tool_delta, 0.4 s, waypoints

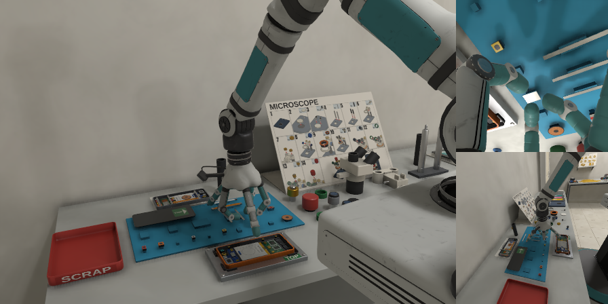R 24 464 890, 5 100 -3, 86 -2 50, 24, tips 0 -20 133, 113 -36 129, 12 16 133, -12 16 133, -112 -37 129. Base. Camera 501, -1 31 95, 100 4 0

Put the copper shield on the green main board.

R538536499503500552499t500499500i500500500m500500500r500500500l500500500 B500500500
